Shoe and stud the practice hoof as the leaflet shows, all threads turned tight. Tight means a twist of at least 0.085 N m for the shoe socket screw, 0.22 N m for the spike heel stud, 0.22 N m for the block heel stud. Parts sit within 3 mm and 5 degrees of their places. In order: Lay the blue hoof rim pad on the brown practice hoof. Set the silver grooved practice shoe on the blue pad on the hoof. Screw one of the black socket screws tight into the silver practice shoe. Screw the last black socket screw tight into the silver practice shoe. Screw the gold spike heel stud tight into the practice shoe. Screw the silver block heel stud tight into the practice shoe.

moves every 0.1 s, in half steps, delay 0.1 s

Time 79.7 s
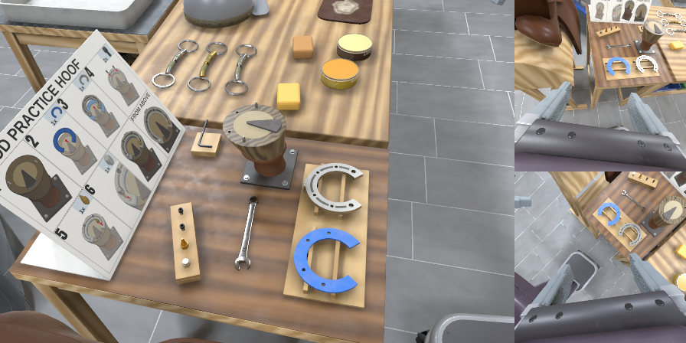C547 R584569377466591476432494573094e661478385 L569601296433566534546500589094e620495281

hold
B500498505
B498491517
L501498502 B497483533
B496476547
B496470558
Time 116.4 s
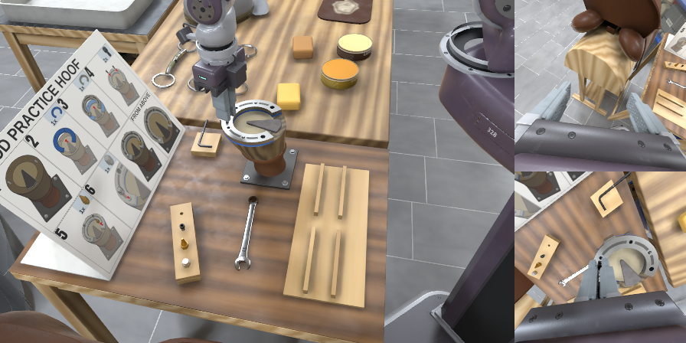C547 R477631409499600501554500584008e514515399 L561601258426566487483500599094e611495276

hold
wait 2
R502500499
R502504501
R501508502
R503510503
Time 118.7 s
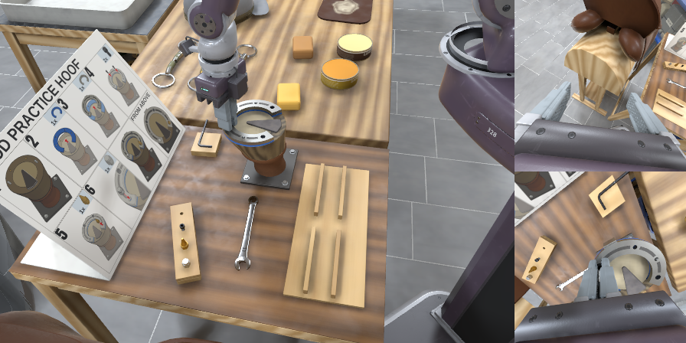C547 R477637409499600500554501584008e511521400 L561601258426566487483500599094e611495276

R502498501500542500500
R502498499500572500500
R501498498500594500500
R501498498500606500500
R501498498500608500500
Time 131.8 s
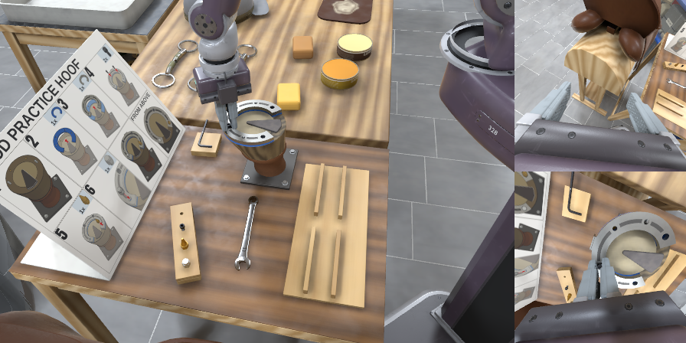C547 R477638409499600500595501531008e512521400 L561601258426566487483500599094e612495277

hold
R500498500500506500500
R500498500500528500500
R500498500500554500500
R500498500500580500500
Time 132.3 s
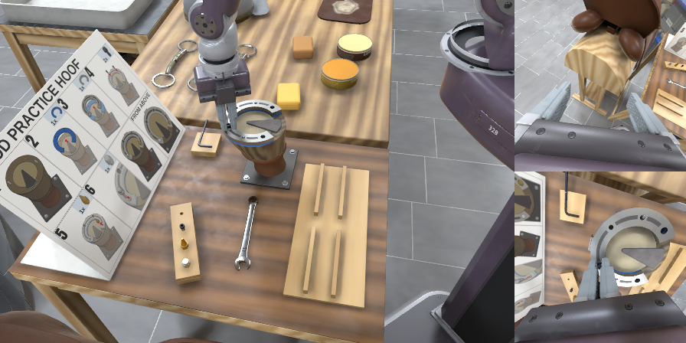C547 R477638409499600500599501516008e512521400 L561601258426566487483500599094e612495277

R500498500500600500500
R500498500500608500500
R500498500500610500500
R500498500500608500500
R500498500500608500500
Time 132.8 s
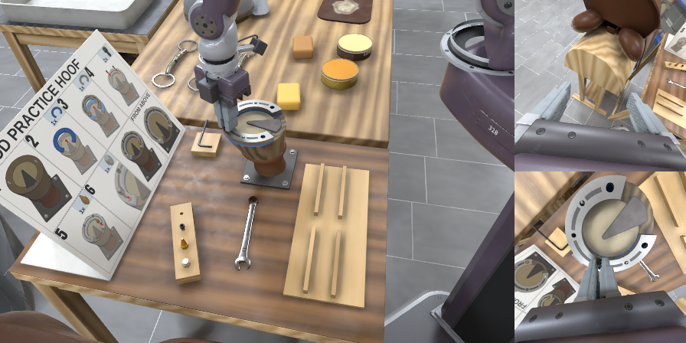C547 R477638409499600500570500429008e512521400 L561601258426566487483500599094e612495277

R500498500500610500500
R500498500500610500500
R500498500500610500500
R500498500500610500500
R500498500500610500500
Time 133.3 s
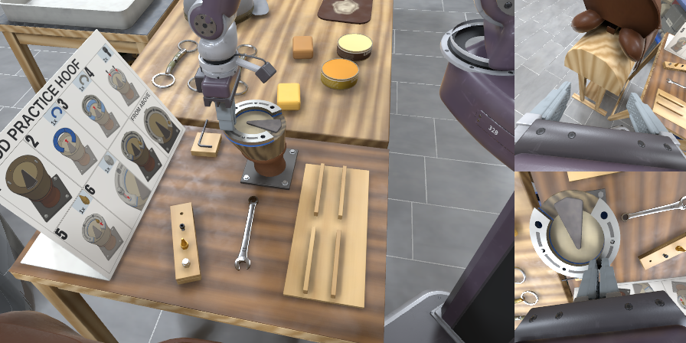C547 R477638409499600500474500404008e512521400 L561601258426566487483500599094e612495277

R501498498500610500500
R501498498500608500500
R501498498500608500500
R501498498500610500500
R501498498500610500500
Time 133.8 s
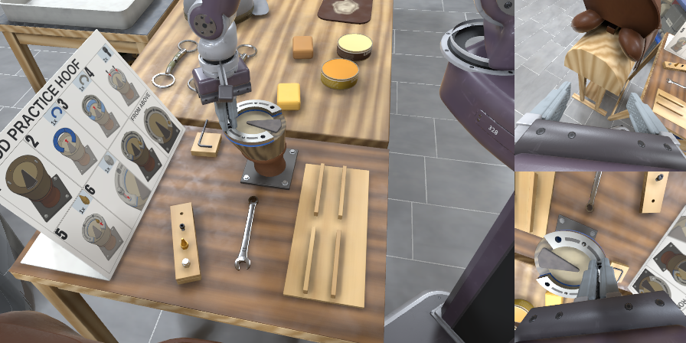C547 R477638409500600500403500474008e512522399 L561601258426566487483500599094e612495277

R501498498500610500500
R501500498500610500500
R501500498500608500500
R501500498500610500500
R500500500500608500500
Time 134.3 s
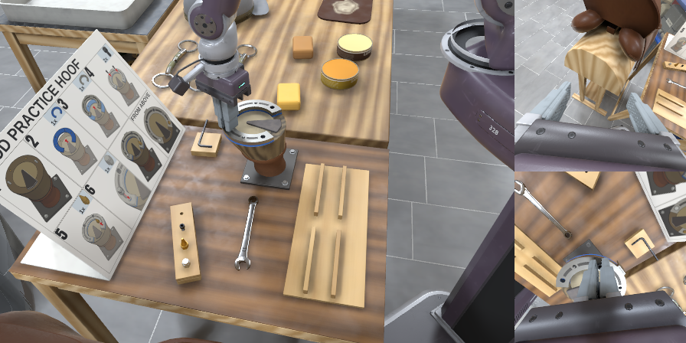C547 R477638409500600500429500570008e512522400 L561601258426566487483500599094e612495277

R500500500500606500500
R500500500502590501500
R500500500502568501500
R500500500500538500500
hold
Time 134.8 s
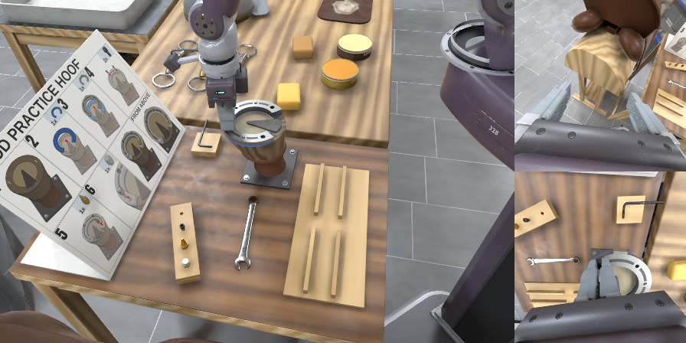C547 R477638409499600500502500600008e512522399 L561601258426566487483500599094e612495277

hold
R502498501
hold
hold
hold
R500498500499474502510
